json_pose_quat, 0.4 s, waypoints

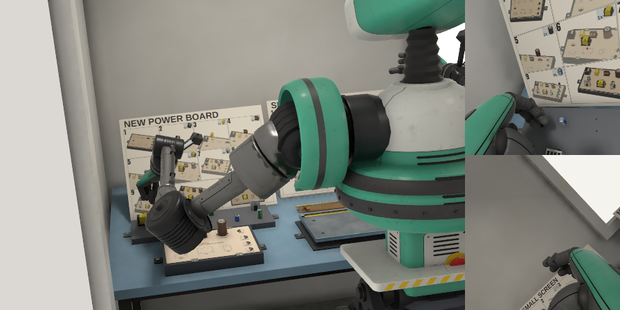R 528 -167 1207, 56 82 -5, 82 -56 11, 96, tips 15 -12 123, 21 106 124, 4 106 125, -13 107 122, -28 104 102. L 559 454 886, 10 -15 -98, -83 -56 1, 49, tips 15 -15 125, 23 -79 125, 6 -78 125, -10 -40 66, -21 -39 60. Base. Camera -989 482 1505, 94 -13 -31, -16 -99 -6
{"right": {"position": [0.528, -0.167, 1.207], "rotation": [0.287, -0.620, -0.373, -0.628], "gripper": 0.096, "thumb": [0.015, -0.012, 0.123], "index": [0.021, 0.106, 0.124], "middle": [0.004, 0.106, 0.125], "ring": [-0.013, 0.107, 0.122], "little": [-0.028, 0.104, 0.102]}, "left": {"position": [0.559, 0.454, 0.886], "rotation": [0.044, 0.881, -0.464, 0.078], "gripper": 0.049, "thumb": [0.015, -0.015, 0.125], "index": [0.023, -0.079, 0.125], "middle": [0.006, -0.078, 0.125], "ring": [-0.010, -0.040, 0.066], "little": [-0.021, -0.039, 0.060]}, "base": [0.000, 0.000, 0.000]}

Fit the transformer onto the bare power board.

{"left": {"position": [0.598, 0.505, 0.876], "rotation": [0.012, 0.986, -0.115, 0.118], "little": [-0.021, -0.039, 0.059]}, "base": [0.000, 0.000, -0.001]}
